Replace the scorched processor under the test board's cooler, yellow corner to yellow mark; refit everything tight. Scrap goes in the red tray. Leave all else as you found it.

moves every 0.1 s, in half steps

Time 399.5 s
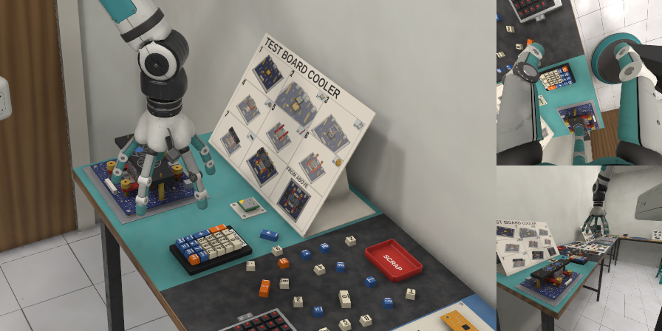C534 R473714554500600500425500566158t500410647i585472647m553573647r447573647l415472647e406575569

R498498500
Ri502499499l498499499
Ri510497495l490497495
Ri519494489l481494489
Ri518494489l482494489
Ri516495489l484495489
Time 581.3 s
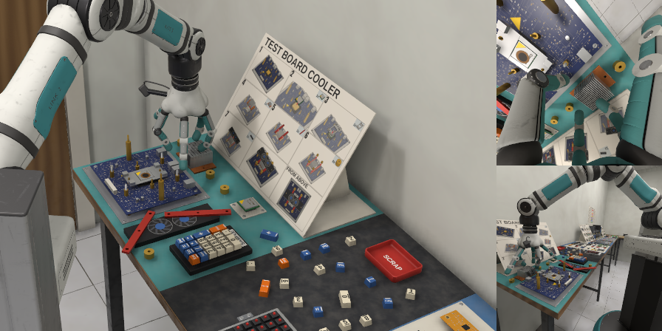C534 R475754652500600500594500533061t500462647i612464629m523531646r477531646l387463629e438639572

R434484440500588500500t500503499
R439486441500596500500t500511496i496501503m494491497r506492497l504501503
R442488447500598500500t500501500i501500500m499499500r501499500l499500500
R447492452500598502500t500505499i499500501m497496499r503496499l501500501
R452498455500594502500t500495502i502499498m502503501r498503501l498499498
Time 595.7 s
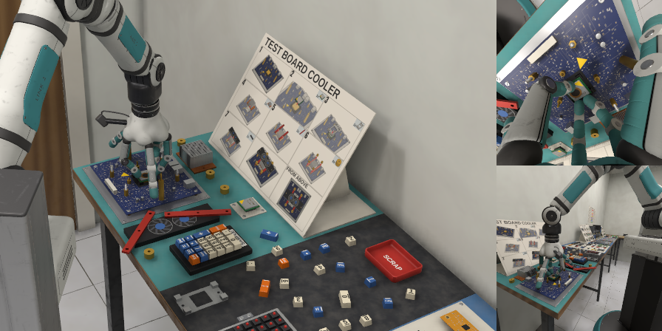C534 R455762634501600500587500550019t500477647i613463629m509512647r491512647l387464629e429628566

Rt500505500m497495500r500499500
Rt500503498i499500501m499497498r502497498l501500501
Rt500506496i496501503m497495496r503495496l503501503
Rt500507496i494502505m497495495r504494496l506502505
Ri494502505l506502505
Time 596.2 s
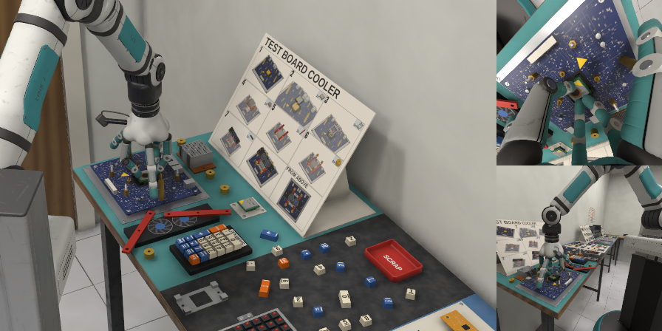C534 R455761634500600500587500550017t500477647i609465632m507511647r493511647l391465632e429628566

Ri494502505l506502505
Ri494502505l506502505
Ri494502504l506502504
R500496498i494502504l506502504
R500482498i494502504l506502504
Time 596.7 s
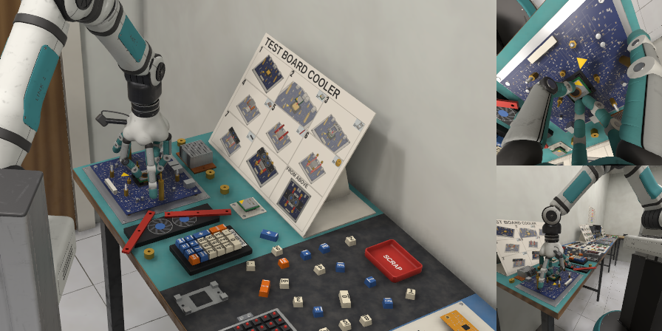C534 R455761634500600500587500550017t500477647i600467639m507511646r493511647l400468639e429628565

R500464498i493502504l507502504
R502442489i493502504l507502504
R507430474500502500500i494502503l507502504
R517430445500508500500i495502503l505502503
R526440419500514500500
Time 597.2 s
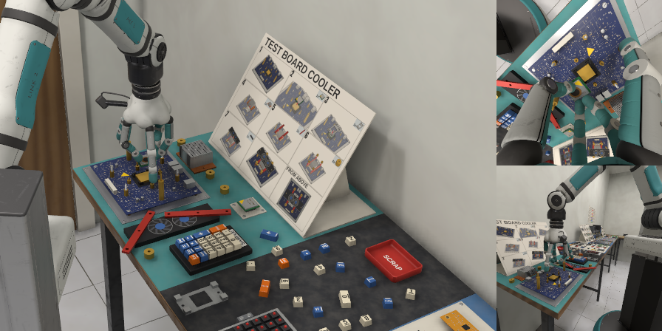C534 R457747629501600500588499548017t500477647i592470643m507511646r493511647l409470644e427619556

R533452401500516500500
R538462398500516500500
R544470399500516500500
R549474400500518500500
R553478399498520500500
